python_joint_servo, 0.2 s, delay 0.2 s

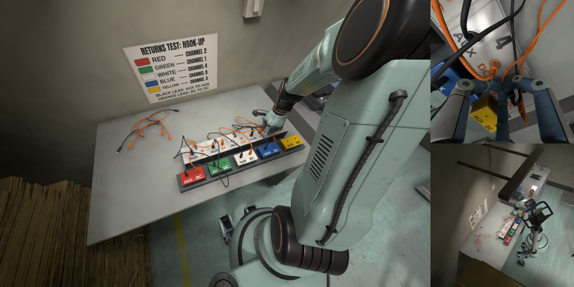R joints 27 17 119 9 34 23, 370 -192 932, 6 0 -100, 54 -84 3, 0, tips 0 -6 133, 8 3 132, -5 4 133. Torso joints 268. Base. Camera 39 189 1503, 51 -17 -85, -31 -95 0
arm.servo_j([0.478, 0.304, 2.068, 0.161, 0.596, 0.397])
arm.gripper.move(0.000)
arm.move_thumb(0.000, -0.006, 0.133)
arm.move_index(0.008, 0.003, 0.132)
arm.move_middle(-0.005, 0.004, 0.133)
torso.move(0.268)
base.move(0.000, 0.000, 0.000)

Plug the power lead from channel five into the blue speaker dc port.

arm.servo_j([0.482, 0.254, 2.052, 0.148, 0.662, 0.411])
arm.gripper.move(0.019)
arm.move_thumb(0.000, 0.012, 0.116)
arm.move_index(-0.016, -0.010, 0.107)
arm.move_middle(0.018, -0.010, 0.107)
